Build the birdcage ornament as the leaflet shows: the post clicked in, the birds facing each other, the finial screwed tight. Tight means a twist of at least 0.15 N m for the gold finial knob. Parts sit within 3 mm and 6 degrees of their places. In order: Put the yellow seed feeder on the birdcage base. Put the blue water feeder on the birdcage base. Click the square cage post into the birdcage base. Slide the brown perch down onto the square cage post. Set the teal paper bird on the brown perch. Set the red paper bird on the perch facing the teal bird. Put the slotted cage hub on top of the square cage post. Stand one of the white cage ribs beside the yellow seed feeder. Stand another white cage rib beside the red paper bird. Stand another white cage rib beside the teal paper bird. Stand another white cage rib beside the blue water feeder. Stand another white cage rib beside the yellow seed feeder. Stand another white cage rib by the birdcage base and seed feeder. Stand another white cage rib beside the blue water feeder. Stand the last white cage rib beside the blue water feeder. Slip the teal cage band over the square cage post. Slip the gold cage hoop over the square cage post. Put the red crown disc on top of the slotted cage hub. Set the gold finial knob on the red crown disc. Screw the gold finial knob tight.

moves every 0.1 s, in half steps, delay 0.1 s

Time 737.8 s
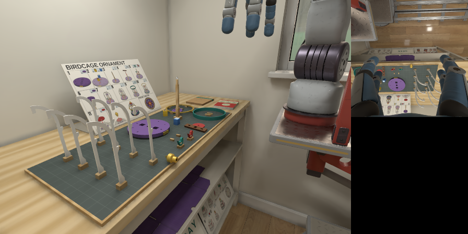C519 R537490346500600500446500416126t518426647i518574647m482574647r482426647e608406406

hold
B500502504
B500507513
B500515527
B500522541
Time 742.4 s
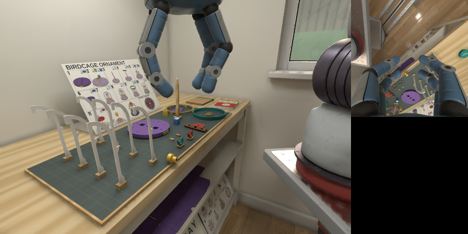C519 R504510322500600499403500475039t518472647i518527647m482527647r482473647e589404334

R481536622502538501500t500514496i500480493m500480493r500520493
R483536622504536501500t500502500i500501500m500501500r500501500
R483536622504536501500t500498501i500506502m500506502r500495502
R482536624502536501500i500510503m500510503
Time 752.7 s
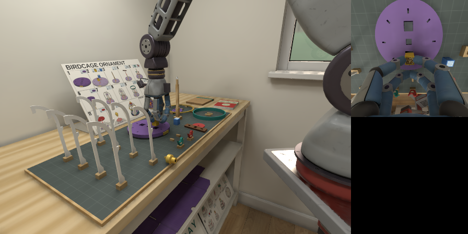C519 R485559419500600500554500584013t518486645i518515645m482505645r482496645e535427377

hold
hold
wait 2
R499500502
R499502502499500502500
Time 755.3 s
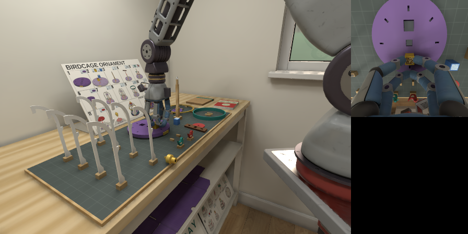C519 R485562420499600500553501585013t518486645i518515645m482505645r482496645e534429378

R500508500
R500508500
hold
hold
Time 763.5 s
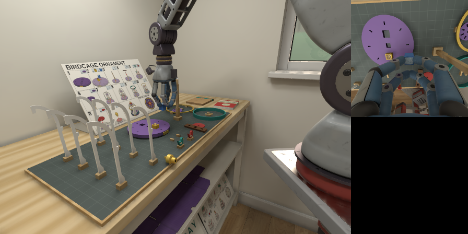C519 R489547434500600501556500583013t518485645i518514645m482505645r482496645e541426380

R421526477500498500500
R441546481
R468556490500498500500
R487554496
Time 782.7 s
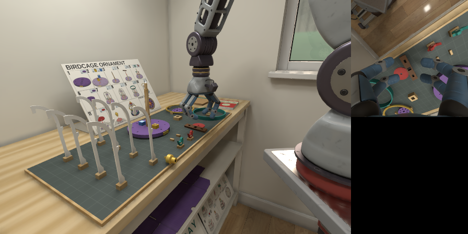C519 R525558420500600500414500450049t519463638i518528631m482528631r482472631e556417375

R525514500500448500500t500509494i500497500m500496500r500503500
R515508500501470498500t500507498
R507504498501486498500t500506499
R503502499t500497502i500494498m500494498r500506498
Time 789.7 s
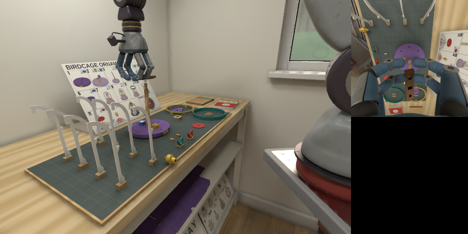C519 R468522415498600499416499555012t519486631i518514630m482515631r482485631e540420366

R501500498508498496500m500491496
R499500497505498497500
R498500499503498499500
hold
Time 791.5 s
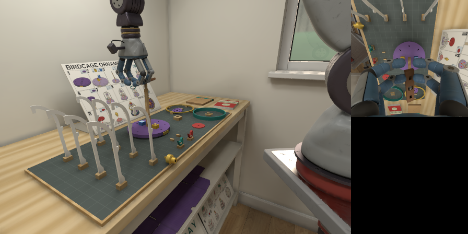C519 R468527416500600504415498553012t519486631i518514630m482515631r482485631e538421366

R501510498
R501510498
R500512500r500509497
R500512500m500489493
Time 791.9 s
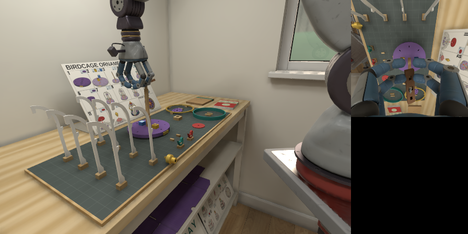C519 R468529415500600504415498553012t519486631i518514630m482515631r482485631e537421366

hold
R500502500
R500500500
hold
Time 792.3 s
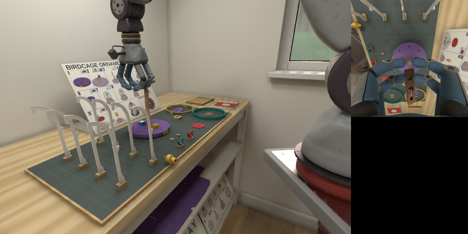C519 R468530415500600504415498553012t519486631i518514630m482515631r482485631e537422367

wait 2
Rm500488493
Rm500488492
hold
R500498500495502503500
R500498500490504505500r500509496
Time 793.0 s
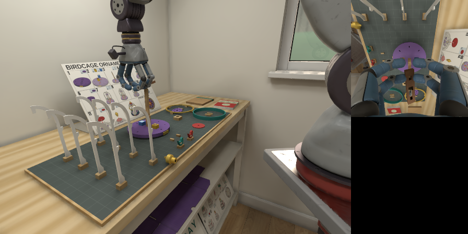C519 R468530415500600503415498553012t519486631i518514630m482515631r482485631e537422367

R500498500487506507500
R500498500489506507500
Rm500487492
R501500498
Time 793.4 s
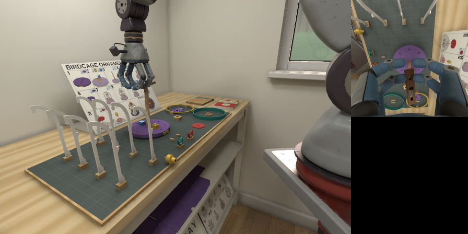C519 R468530415496600496417499556012t519486631i518514630m482515631r482485631e538422368

hold
hold
R501500498497500501500
R501498498495502503500
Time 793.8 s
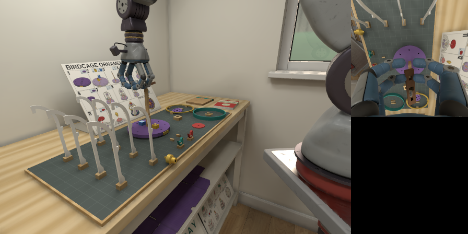C519 R468530415495600496417499556012t519486631i518514630m482515631r482485631e538422368

R501498498494504505500m500486491r500510496
R501500498495504503500
hold
R500500500500500500500
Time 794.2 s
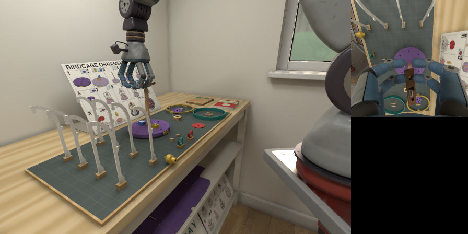C519 R467529415493599493418499557012t519486631i518514630m482515631r482486631e539422369

hold
R501500498
Rm500485491
hold
Rr500510495
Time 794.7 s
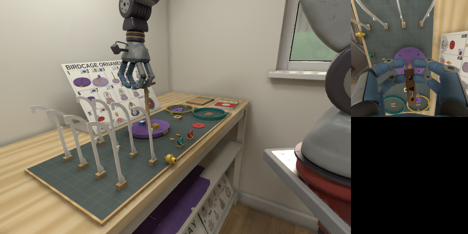C519 R467529415493600493418498557012t519486631i518514630m482515631r482486631e539422369

R501500498498502499500
R501500498497502501500m500485490
R501502498
Rm500484490
hold
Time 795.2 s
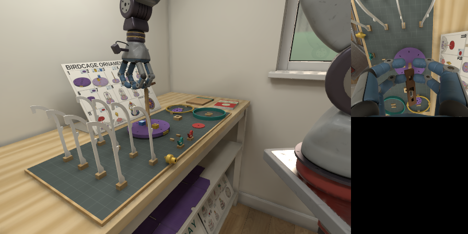C519 R467529415492599492418498558012t519486631i518514630m482515631r482486631e539422369

R501502496
R503504497
hold
hold
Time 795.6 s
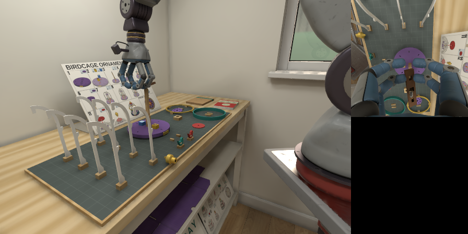C519 R468530415492599492418498558012t519486631i518514630m482515631r482486631e539422369

R501504498m500483490
R501508498
R501510498
R500500500500500500500m500483490
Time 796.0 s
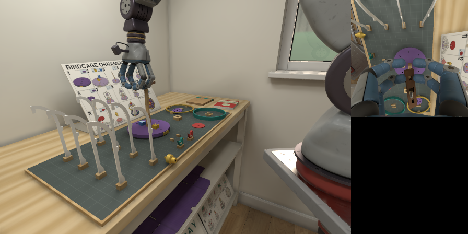C519 R468530415492599492418498557012t519486631i518514630m482515630r482485631e539422369

hold
hold
hold
hold
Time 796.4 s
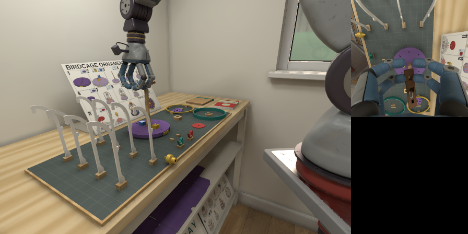C519 R468530415492599492418498557012t519486631i518514630m482515631r482485631e539422369

hold
R500498500495504503500m500483490
R499494502490506505500r500511494
R499494502487506507500
R499496502487506507500r500512494
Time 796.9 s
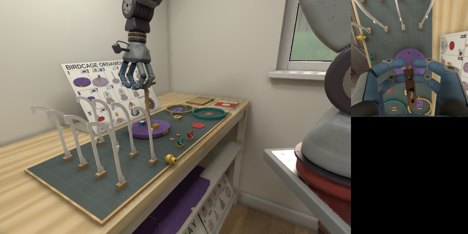C519 R467529415490599488420499559012t519486631i518514630m482514631r482485631e539422370

hold
R500498500
hold
hold
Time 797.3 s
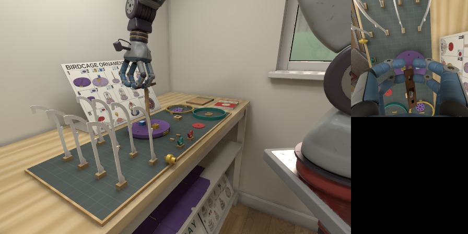C519 R467529415487598484421500561012t519486631i518514630m482514631r482485631e540422372

hold
R501502498497502501500r500513494
R503502499m500483489
R503506499
R501510498r500513493
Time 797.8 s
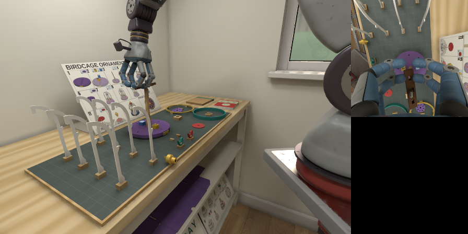C519 R467529415486598483421500561012t519486631i518514630m482514631r482485631e540422372

R500500500500500500500
Rr500514493
hold
hold
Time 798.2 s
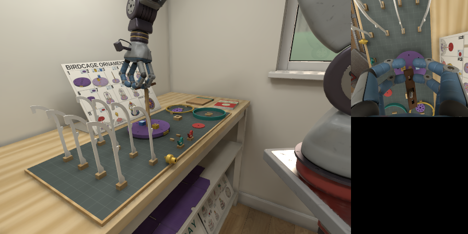C519 R467529415486598483421499561012t519486631i518514630m482514631r482485631e540422372

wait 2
R501500498r500515493
hold
R501502498r500515492
hold
R501502498
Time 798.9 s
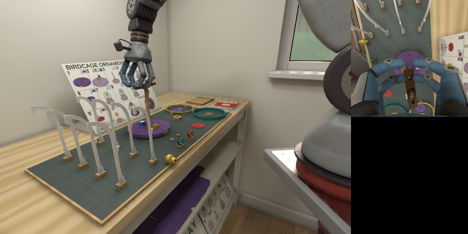C519 R467529415486598483421499561012t519486631i518514630m482514631r482485631e540422372

R501502498
R503504499
Rr500516492
R500500500500500500500
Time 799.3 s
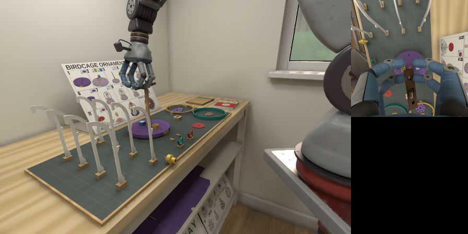C519 R467529415486598483421499561012t519486631i518514630m482515630r482485631e540422372

R501500498
hold
R501500498498502499500
hold
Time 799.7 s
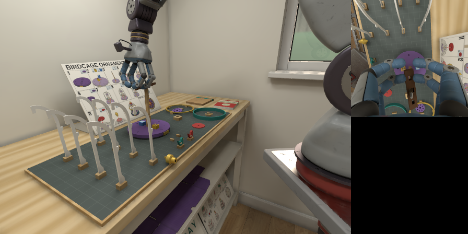C519 R467529415486598484420499561012t519486631i518514630m482515631r482485631e540422372

Rr500516491
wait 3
R501502498
Rm500482489
R501504498
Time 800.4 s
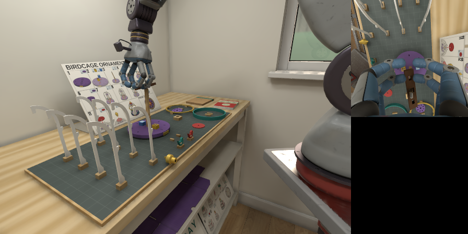C519 R467529415487598483421500561012t519486631i518514630m482515631r482485631e540422372

R503504499
R503504497r500517491
R500500500500500500500
R501500498r500517490
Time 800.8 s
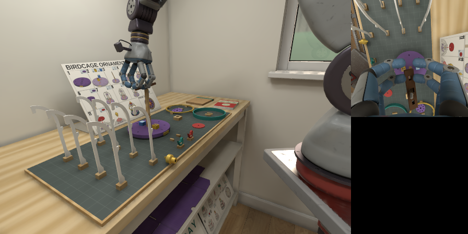C519 R468529415487598483421499561012t519486631i518514630m482515631r482485631e540422372

hold
hold
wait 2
R501498498495504503500
R500496500492506506500m500481488
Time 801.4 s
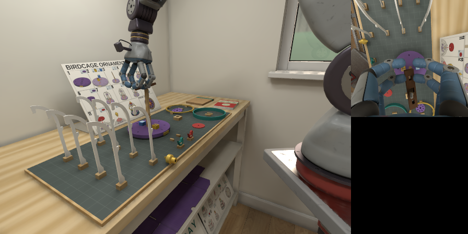C519 R468529415487598484420499561012t519486631i518514630m482515631r482485631e540422372

R502496501492504504500
hold
hold
hold
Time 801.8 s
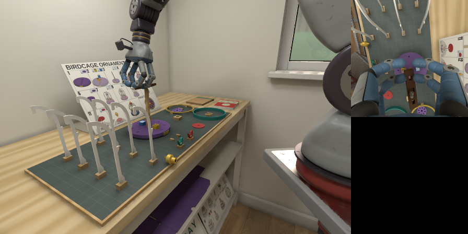C519 R467529415484597480422500562012t519486631i518514630m482515631r482485631e541422373

R500498500497504501500
R500498500496506501500r500517489
R503502499
R503506499m500480488
R503510499
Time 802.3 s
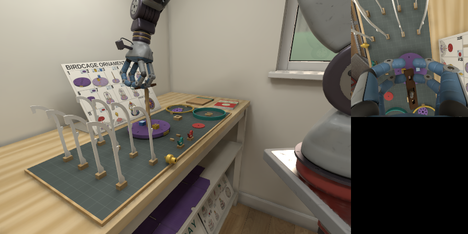C519 R467529415483596479423500564012t519486631i518514630m482515630r482485631e541422373

R500500500500500500500
hold
hold
R500500500498502499500
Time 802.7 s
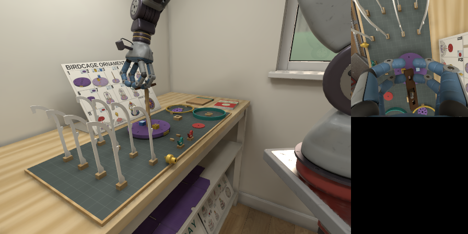C519 R467529415483596479422500563012t519486631i518514630m482515631r482485631e541422373

hold
hold
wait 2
R503500499m500480488
Rr500518489
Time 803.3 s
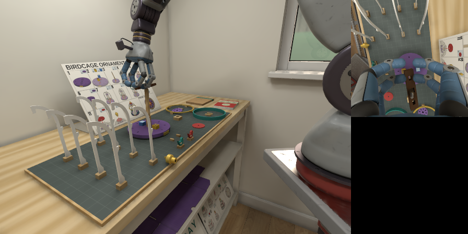C519 R467529415483596479423500563012t519486631i518514630m482515631r482485631e541422373

hold
R503502499r500518488
R503504499
R500500500500500500500m500479487
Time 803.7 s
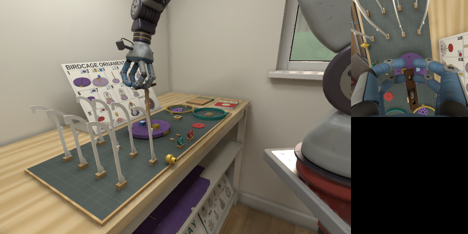C519 R468529415483596479423500563012t519486631i518514630m482515631r482485631e541422373

R502500501
hold
hold
hold
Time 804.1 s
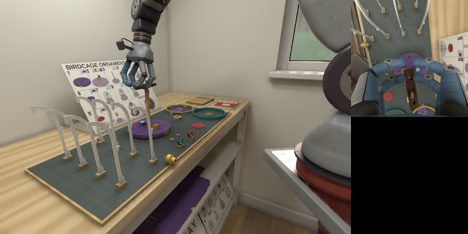C519 R468529415482596479422499563012t519486631i518514630m482515631r482485630e541422373

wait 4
R502502501498502499500m500478487
hold
hold
R503504499
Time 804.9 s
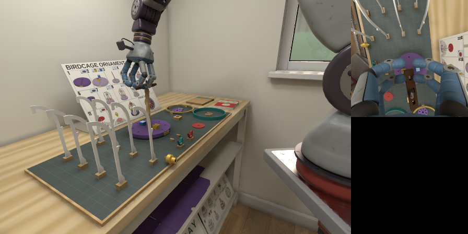C519 R468529415482596479422500563012t519486631i518514630m482515631r482485631e541422373

hold
R503504499
R500500500r500519488
hold
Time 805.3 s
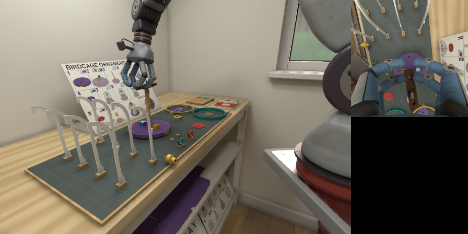C519 R468529415482596479422500563012t519486631i518514630m482515631r482485631e541422373

hold
hold
hold
Rr500519487
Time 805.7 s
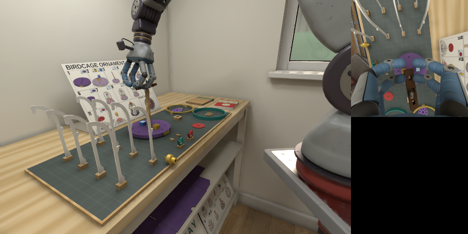C519 R468529415483596479423500563012t519486631i518514630m482515631r482485631e541422373

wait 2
R500498500498504499500
R500496500497504501500m500478486r500520487
hold
R503498499500502500500
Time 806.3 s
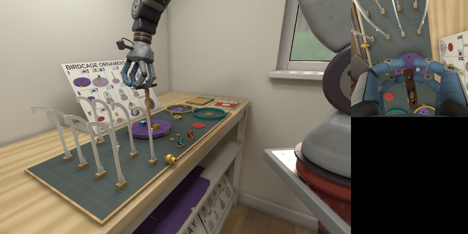C519 R468529415482596479423500564012t519486631i518514630m482515630r482485631e541422373

hold
Rr500520486
R500500500
hold
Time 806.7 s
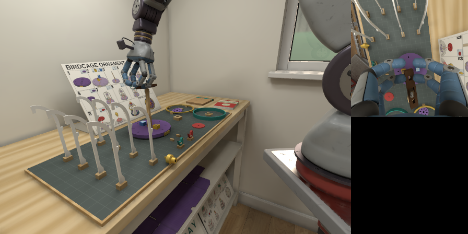C519 R468528415481596479423499564012t519486631i518514630m482515631r482485631e542422373

R500500500498504499500
R500502500m500477486
R501506498
R500500500500500500500
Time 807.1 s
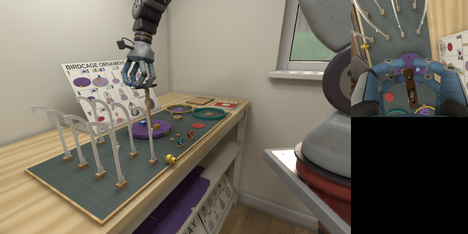C519 R468529415481596479424500565012t519486631i518514630m482515630r482485631e542422373

Rr500521486
hold
Rr500521485
hold
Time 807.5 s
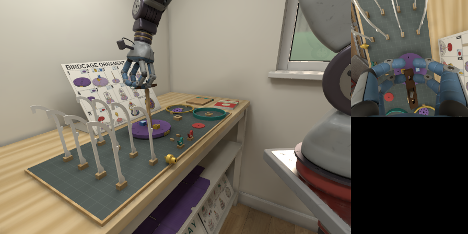C519 R468529415481596479424499565012t519486631i518514630m482515631r482485631e542422373

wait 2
R501500498
R501502498
R501502498498502499500
R503502499
R503502497
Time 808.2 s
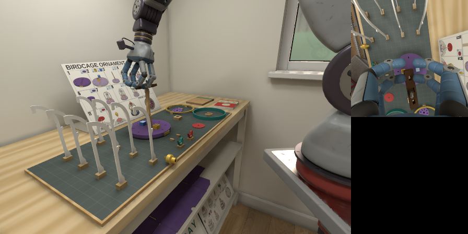C519 R468529415481596479424499565012t519486631i518514630m482515630r482485631e542422373

Rr500522484
R500500500500500500500
R501502498
hold
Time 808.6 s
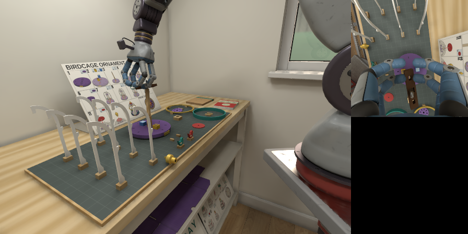C519 R468529415481596479423499564012t519486631i518514630m482515631r482485631e542422373

hold
R501502498499502497500
hold
hold
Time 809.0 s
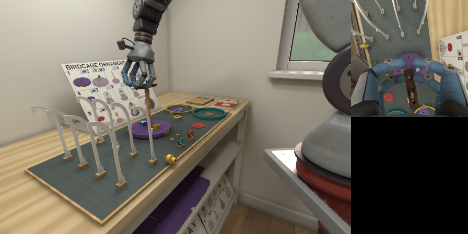C519 R468529415481596479424499565012t519486631i518514630m482515630r482485631e542422373

R503504497498504499500
Rm500477485
R501504496
R500500500500500500500r500522484
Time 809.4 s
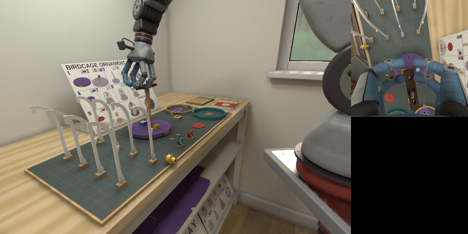C519 R468529415481596479424499565012t519486631i518514630m482515631r482485630e542422373

hold
hold
hold
hold
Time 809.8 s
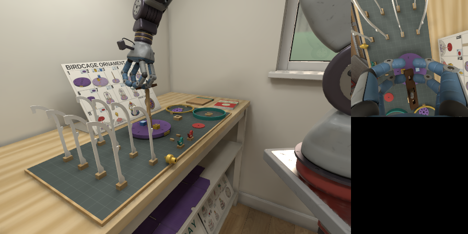C519 R468529415481596480424498565012t519486631i518514630m482515630r482485631e542422373

hold
R500500500497504497500r500523483
R500498500495504496500m500476485
hold
R502500501499502497500
